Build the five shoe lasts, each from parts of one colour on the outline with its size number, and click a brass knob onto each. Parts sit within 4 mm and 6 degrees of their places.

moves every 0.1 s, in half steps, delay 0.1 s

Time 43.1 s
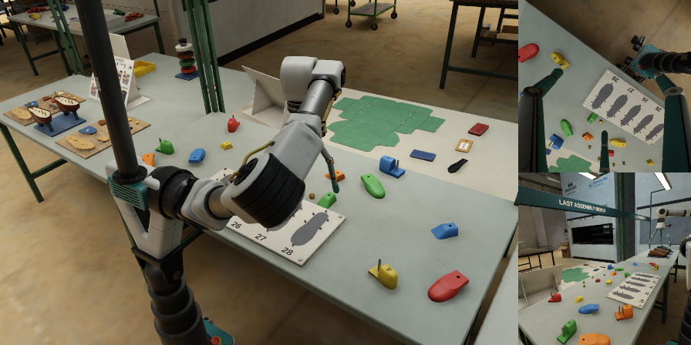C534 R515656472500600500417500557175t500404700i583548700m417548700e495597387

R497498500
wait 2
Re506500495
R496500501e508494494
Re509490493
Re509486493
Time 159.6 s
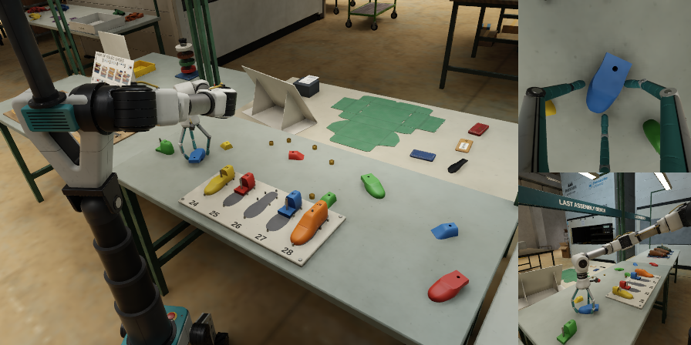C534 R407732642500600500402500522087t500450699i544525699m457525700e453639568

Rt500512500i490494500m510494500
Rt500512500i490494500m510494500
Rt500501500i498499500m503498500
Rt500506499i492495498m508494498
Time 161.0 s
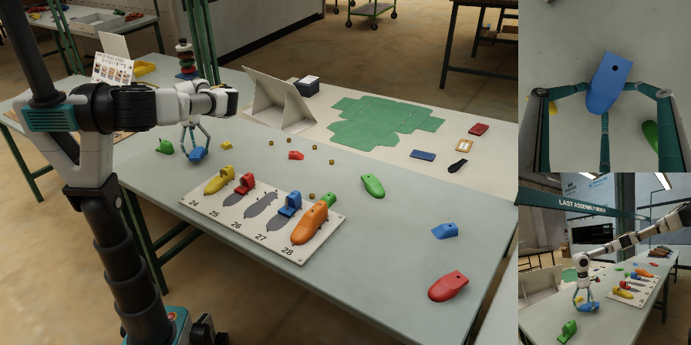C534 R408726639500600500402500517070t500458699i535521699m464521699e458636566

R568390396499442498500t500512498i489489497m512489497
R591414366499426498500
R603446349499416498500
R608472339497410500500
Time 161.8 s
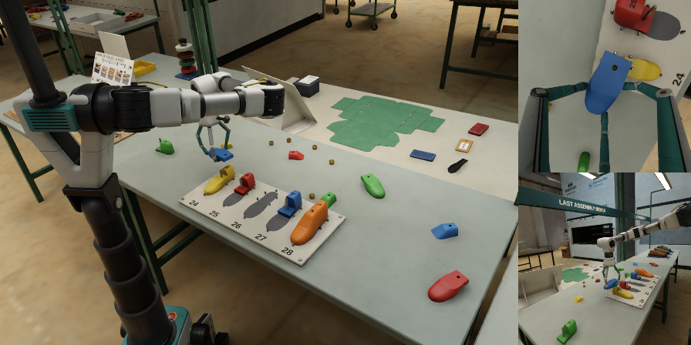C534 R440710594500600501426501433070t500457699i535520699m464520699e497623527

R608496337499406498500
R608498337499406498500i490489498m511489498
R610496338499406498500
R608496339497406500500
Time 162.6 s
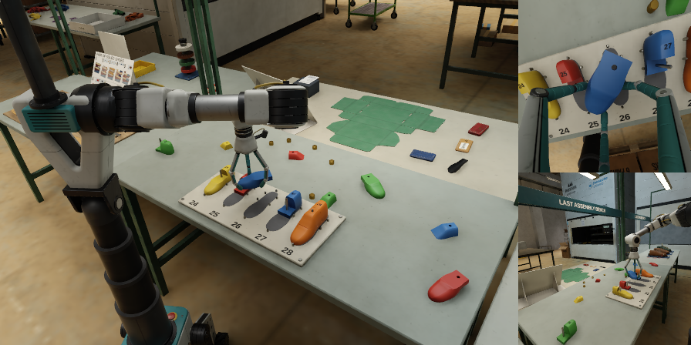C534 R477710541500600500523501403070t500457699i536519699m464520699e504598465

R601496353500414500500t500514498i490490498m510489498
R585498375499426498500
R564502404499442498500
R540512438499462498500
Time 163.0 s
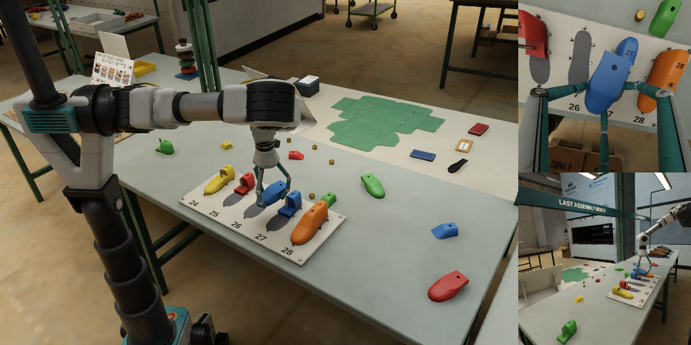C534 R492710519499600500561501421070t500457699i536520699m464520699e495586446

R523518467e492498483
R507520487
R500514497500496500500
hold
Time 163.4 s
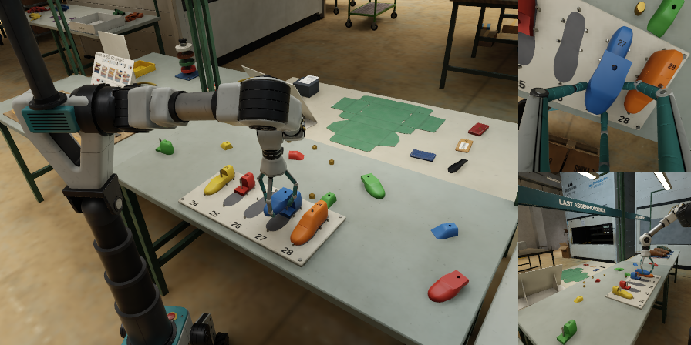C534 R495713515499600500568500427070t500457699i536520699m464520699e494585445

hold
Ri491489498m509489498
R497498500
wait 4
R497498502
hold
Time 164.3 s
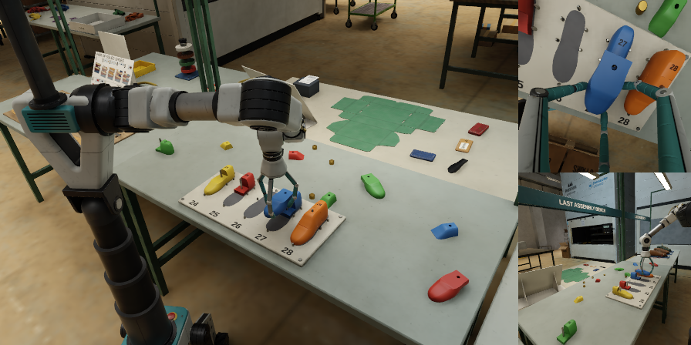C534 R495714515499600500569500427071t500457699i536519699m464519699e494586445

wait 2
R496496501
hold
Ri492489498m508489498
hold
R497498500498502501500
R499500498
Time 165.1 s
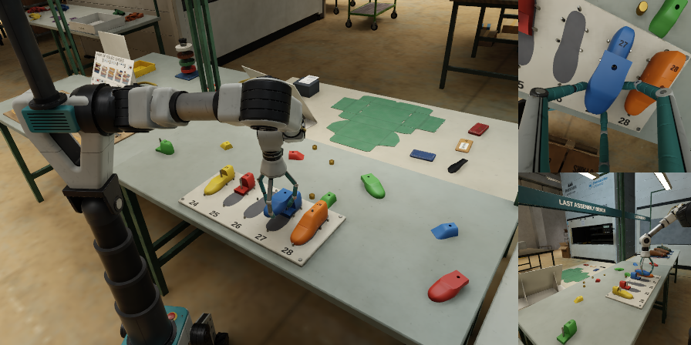C534 R495714515499600500569500427071t500456699i536519699m464519699e494586445

R500506500
R497510500
R497512500
R497512500
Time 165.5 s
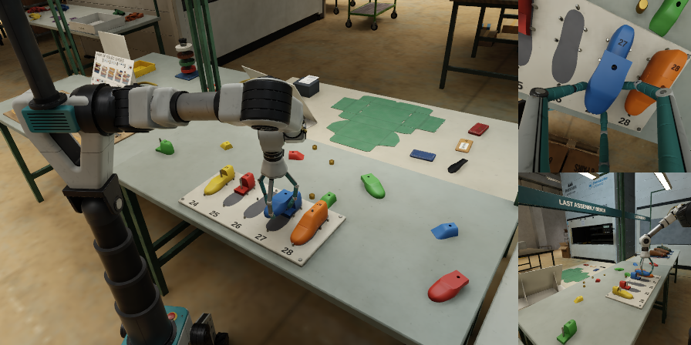C534 R495715515499600499568500427071t500456699i536519699m464519699e495586446

R497510500
R497512500
R497512500
R497512500
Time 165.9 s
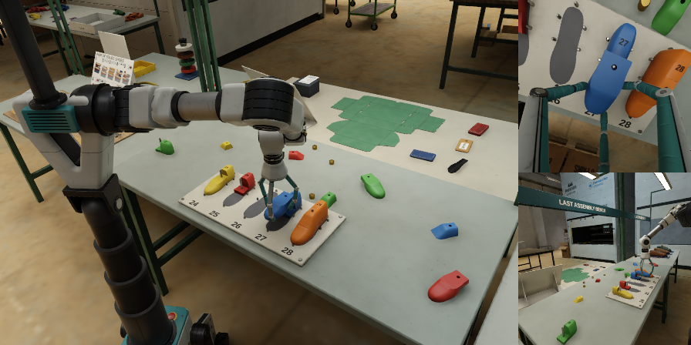C534 R495718515499600499568500427071t500456699i536519699m464519699e496587448

R497512500
R497512500
R496512501
R496512501
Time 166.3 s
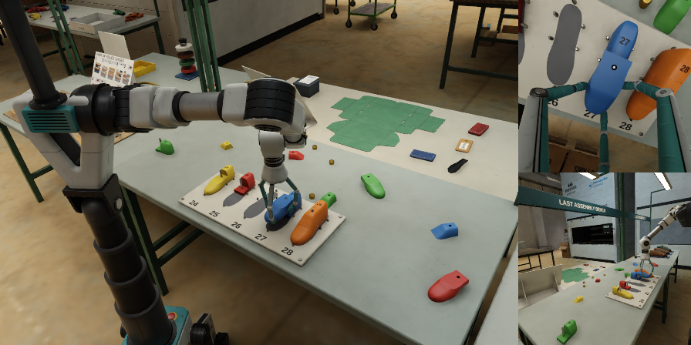C534 R495720515499600499568500427071t500456699i536519699m464519699e497588449

R497512500
R497512500
R497512500
R497512500
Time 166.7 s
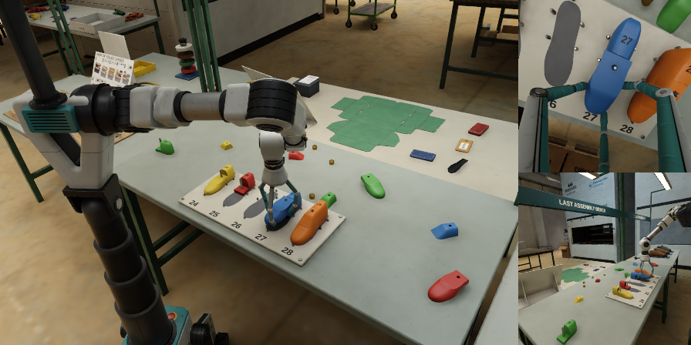C534 R495723515499600499568500427071t500456699i536519699m464519699e498589451

R497512500
R497512500
R497510500
R497510500
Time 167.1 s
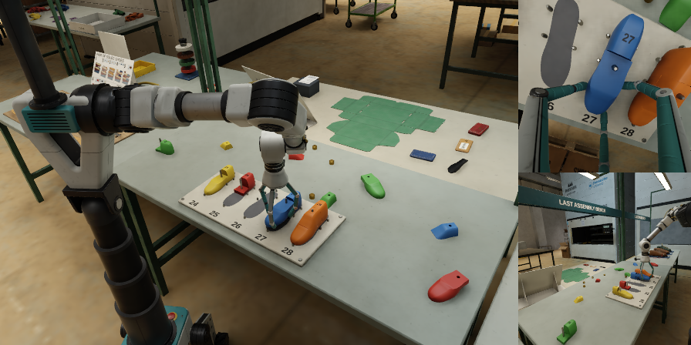C534 R495725515499600499568500427071t500456699i536519699m464519699e498590452

R497510500
R498512501502500499500
R498512501
R498512501
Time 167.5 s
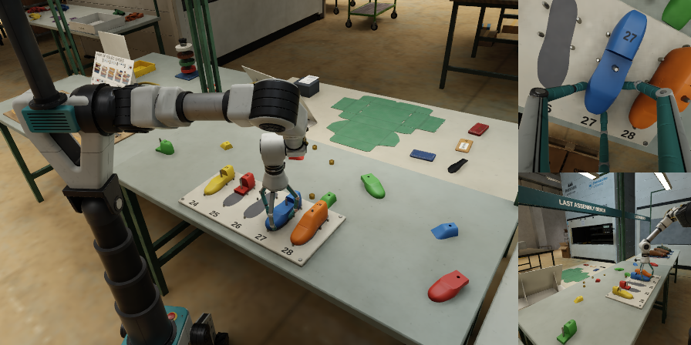C534 R495728515499600500568500427071t500456699i536519699m464519699e499591453

R497510500502498499500
R497508500
R497506500
R497496500500500500500
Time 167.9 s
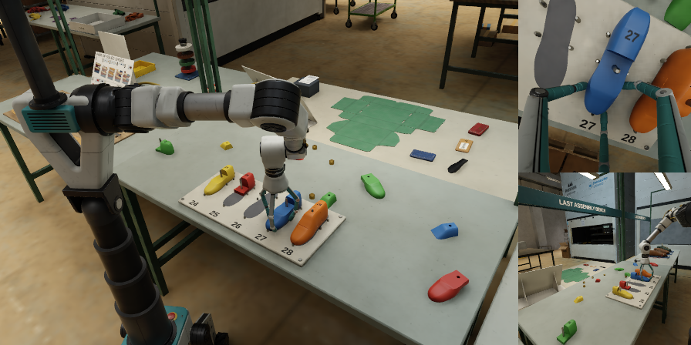C534 R496729516499600500568501427071t500456699i536519699m464519699e499591454

hold
hold
hold
hold
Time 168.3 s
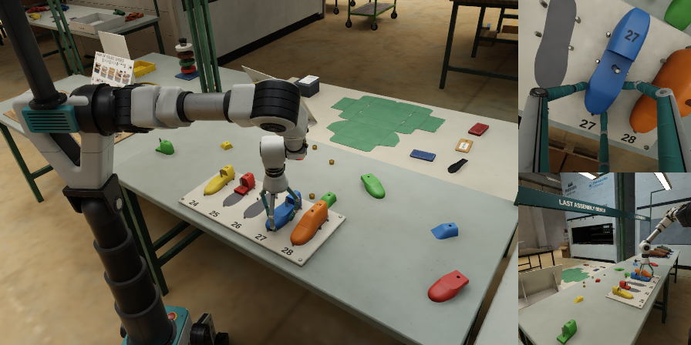C534 R496729516499600500568501427071t500456699i536519699m464519699e499591454

hold
R496498498t500507499i496495499m504495499
Rt500501500i500500501m500500501
Rt500499500i501500500m499500500
R497498500t500499500i501501500m499501500
Rt500498500i502501500m498501500
Rt500498500i503501500m497501500
Rt500495500i506504500m494503500
Rt500497500m495503500
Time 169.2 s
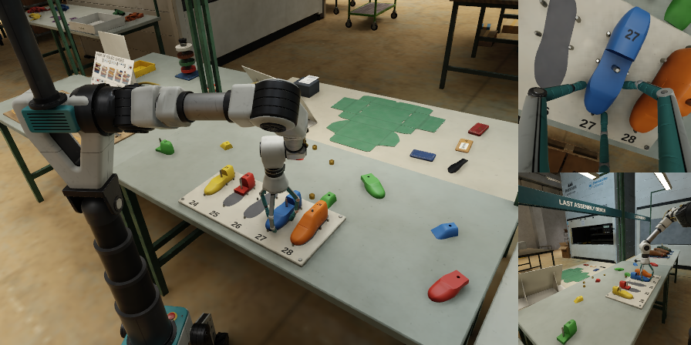C534 R496729515499600500568501427078t500452699i539521699m461521699e499591454

Rm497503500
hold
R497494500
R497486500i500501500
R496464501
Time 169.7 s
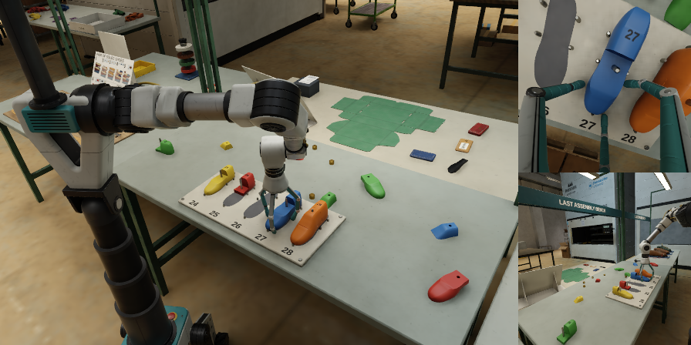C534 R496729515499600500568501427087t500450699i543524699m457524699e499591454

R494434502
R486412511500502500500t500506500i495497500m505498500
R471404528500506500500t500511500i491494500m510495500
R448420553500510500500t500504500i495497500m505497500e499502498
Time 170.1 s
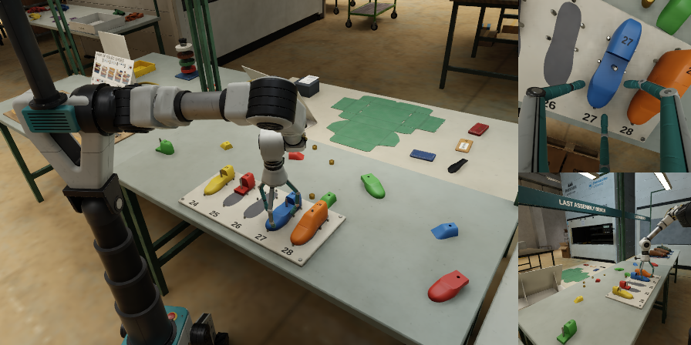C534 R495719516499600500568501427081t500453699i540523699m459523699e496586449

R423446583500514500500t500508500i490494499m510494499e520532535
R403472609500518500500t500503500i497499500m502499500
R386488627500522500500t500505500i495497500m505497500
R378494636500524500500t500500501i502501501m499501501
